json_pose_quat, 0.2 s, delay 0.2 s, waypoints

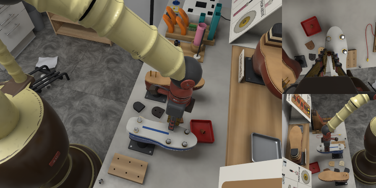R 602 252 191, 0 0 -100, 2 -100 0, 15. Camera 634 -109 854, -23 54 -81, 92 39 -1
{"arm": {"position": [0.602, 0.252, 0.191], "rotation": [0.001, -1.000, -0.008, 0.000], "gripper": 0.015}}

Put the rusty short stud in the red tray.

{"arm": {"position": [0.602, 0.252, 0.190], "rotation": [0.002, -0.966, -0.258, -0.003], "gripper": 0.000}}
